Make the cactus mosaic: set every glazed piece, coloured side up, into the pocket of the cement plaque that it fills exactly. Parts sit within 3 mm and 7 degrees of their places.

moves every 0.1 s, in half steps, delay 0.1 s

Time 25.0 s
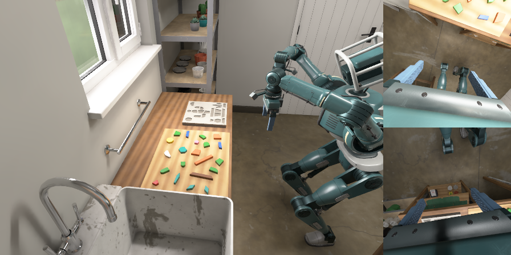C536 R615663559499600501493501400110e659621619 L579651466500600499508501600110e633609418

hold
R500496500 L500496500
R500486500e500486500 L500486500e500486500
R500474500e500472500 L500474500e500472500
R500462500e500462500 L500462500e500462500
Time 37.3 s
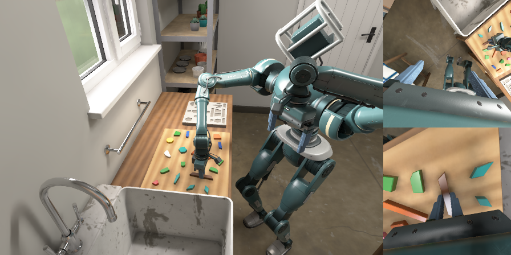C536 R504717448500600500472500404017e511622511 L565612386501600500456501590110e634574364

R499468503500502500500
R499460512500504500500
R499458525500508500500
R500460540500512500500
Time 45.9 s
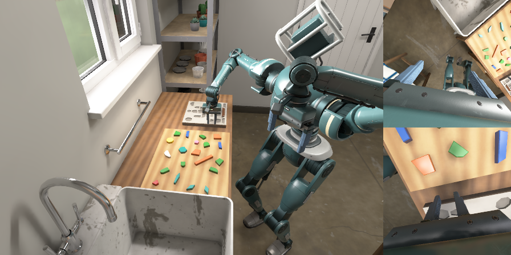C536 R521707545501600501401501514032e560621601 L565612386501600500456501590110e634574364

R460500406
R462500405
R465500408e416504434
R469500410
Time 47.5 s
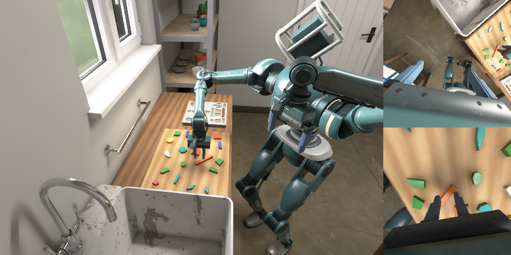C536 R501707468501600500401501514032e510629539 L565612386501600500456501590110e634574364

R506500421
R509500420
R513500422
R512500425
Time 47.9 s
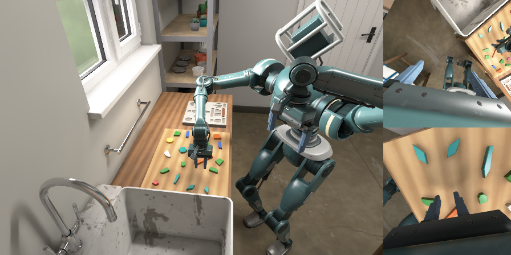C536 R503707451501600500401501514032e510631523 L565612386501600500456501590110e634574364

R511500428
R512500434
R512500443
R508500458
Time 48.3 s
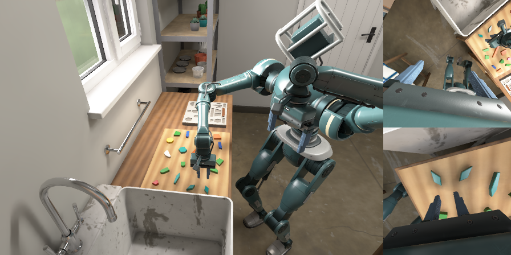C536 R506707435501600500401501514032e513633508 L565612386501600500456501590110e634574364

R505500473
R504500485
R503500492
R500500496
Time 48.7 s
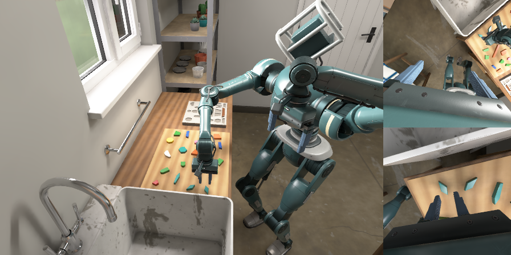C536 R507707428500600500401500514032e515634501 L565612386501600500456501590110e634574364

R499500498
hold
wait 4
R498500501
hold
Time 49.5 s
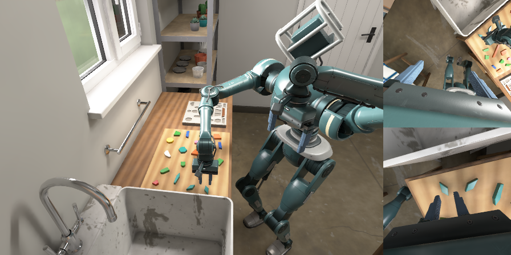C536 R507707428500600500401500514032e515634501 L565612386501600500456501590110e634574364

hold
hold
R502508495500498500500
R506518490
R506528490500498500500
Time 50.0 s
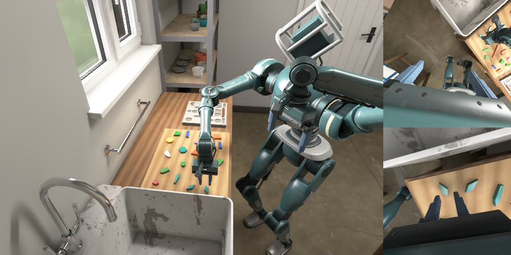C536 R507708427500600500401500513032e516634500 L565612387501600500456501590110e634574364

R503530492
R503530496
R502528499
R500520500
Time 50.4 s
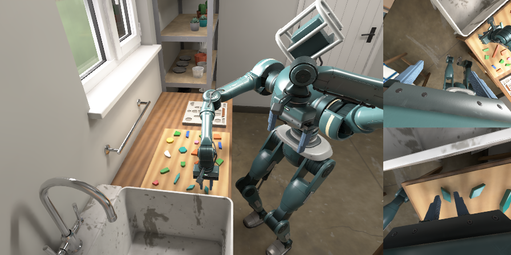C536 R508714426501600500401501512032e517638498 L565612386501600500456501590110e634574364

R500512500
hold
hold
hold
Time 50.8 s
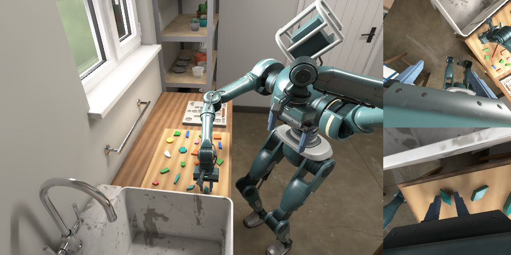C536 R508717426500600500401500512032e518639497 L565612386501600500456501590110e634574364

R501500497500498500468
hold
R500500500500500500500
hold
hold
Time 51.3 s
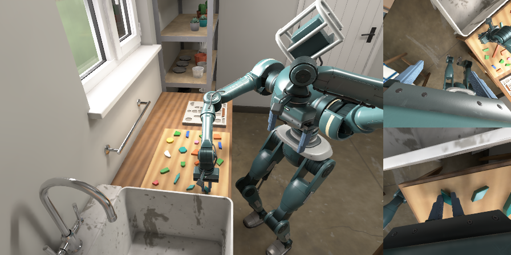C536 R508717426500600500401500512019e518639497 L565612386501600500456501590110e634574364

hold
R500494500
R500482500
R500470504500502500500
R500460513500504500500
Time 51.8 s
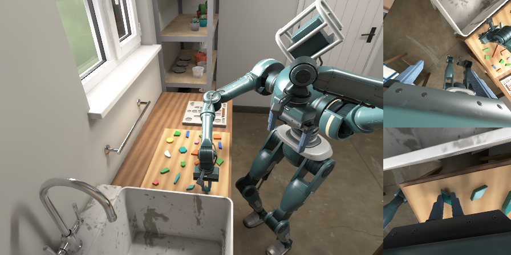C536 R508715426500600500401500512018e518638497 L565612386501600500456501590110e634574364

R501458529500506500500
R502464546500512500500
R503478565502516499500
R503490583502520499500
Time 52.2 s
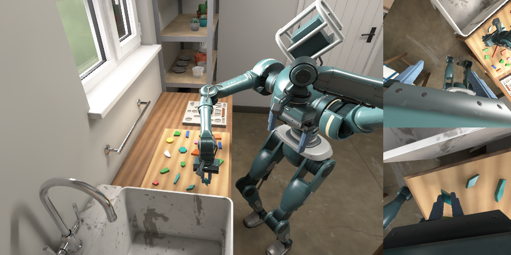C536 R508707432500600499401500517018e514633505 L565612386501600500456500590110e634574364

R503498597502524499500
R505500600500526500500e487484596
R506500602500526500500
R509500603502526499500
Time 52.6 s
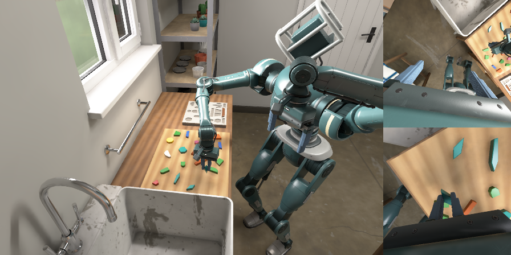C536 R509705452500600500406500534018e510630524 L565612387501600500456500590110e634574364

R509500603502524499500
R507500604502524499500
R509500603502526499500
R510500602502526499500
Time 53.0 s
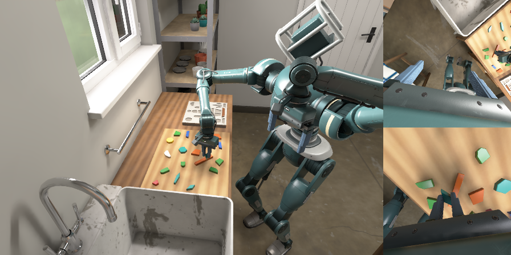C536 R511705471500600500413500549018e512628547 L565612386501600500456500590110e634574364

R511500604500526500500
R512500606500526500500
R513500603502526499500
R515502602502526499500
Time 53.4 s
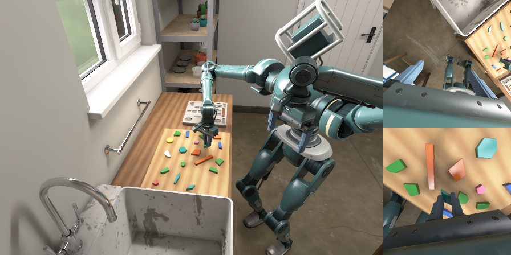C536 R513705497500600499426500567018e521627569 L565612387501600500456500590110e634574364

R516502604500524500500
R517500606500524500500
R518498605502526499500
R520500604502526499500
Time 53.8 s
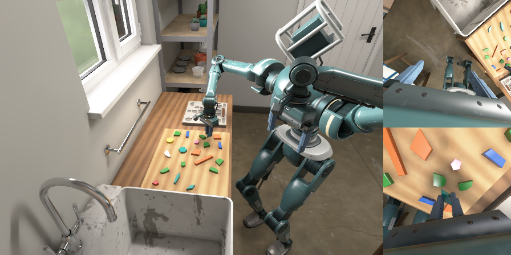C536 R516705520500600499440500580018e537625588 L565612387501600500456500590110e634574364

R520500604502526499500
R521498606500526500500e605486551
R523498605500524500500e610490542 Le498504501
R526500606502524499500e605490531
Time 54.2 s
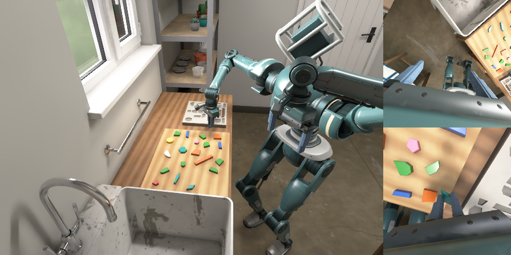C536 R521705543500600500457500590018e559621601 L565612386501600500456500590110e634574364

R526500607502526499500e602484521
R526500607500526500500e597484512
R527500605501526502500e589484505
R526498607503526501500e580484500
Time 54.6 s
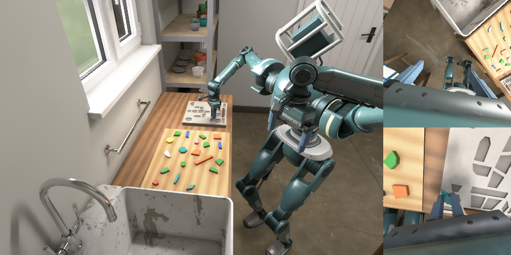C536 R526705566500600499475501597018e582618606 L565612387501600500456501590110e634574364

R528498607502526499500e567488496
R529500608500526500500e564494493
R529500604500524500500
R527500596500524500500
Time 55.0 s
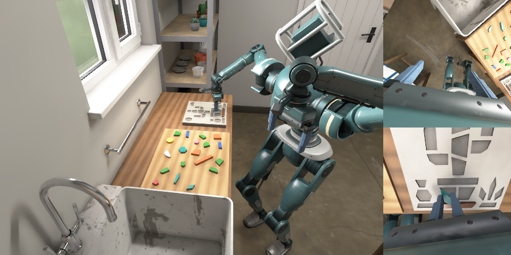C536 R532705589500600500495500600018e598616605 L565612386501600500456501590110e634574364

R523500582502520499500
R520500568502516499500
R515504548502512499500e514506497
R510508533500508500500
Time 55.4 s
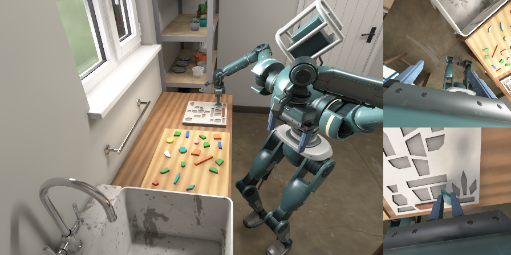C536 R537705607500600500510500599018e604615604 L565612387501600500456501590110e634574364

R504508518500504500500
R502508508
R499508503
R498506501
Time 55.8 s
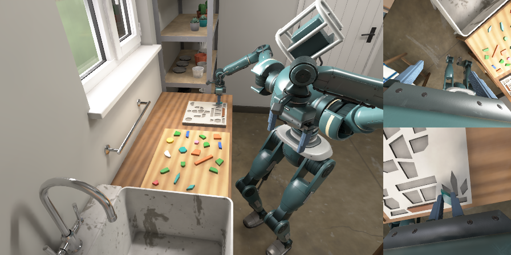C536 R539707612500600500514500599018e605616604 L565612387501600500456501590110e634574364

R500504500
hold
R500502500
hold
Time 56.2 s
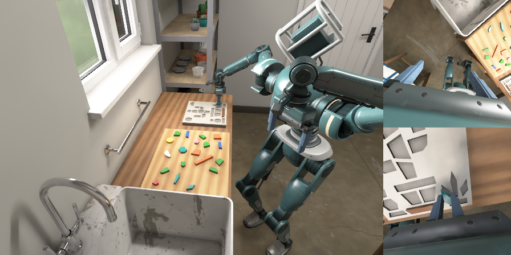C536 R539708613500600500514500599018e604617604 L565612386501600500456501590110e634574364

hold
hold
R500506500500502500500
R500512500501502497500
R500516500501502497500
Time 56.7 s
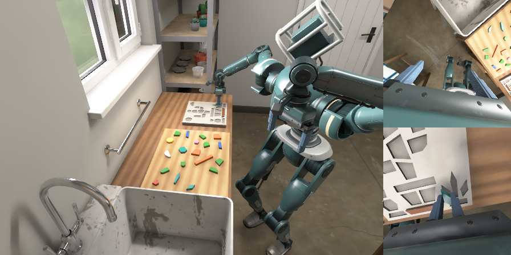C536 R539709613500600500515500599018e604617604 L565612386501600500456501590110e634574364

R499518498
R499516498
R500512500
R501510502
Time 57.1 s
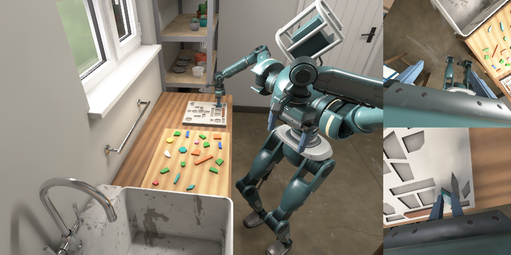C536 R539713612502600500515500599018e601618605 L565612386501600500456501590110e634574364

R500510500
R500508500
R500506500
R500506500
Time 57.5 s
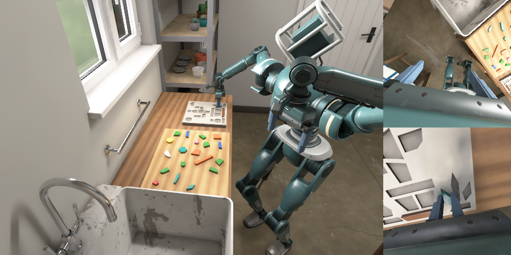C536 R539714612502600500515500599018e601618605 L565612386501600500456501590110e634574364

hold
hold
R499504498499500498512
hold
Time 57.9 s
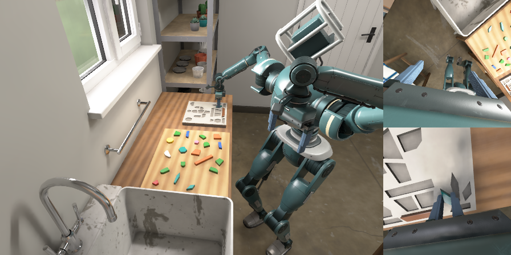C536 R539715613501600500516500599018e601618605 L565612386501600500456500590110e634574364

hold
hold
R501498502
R501488502
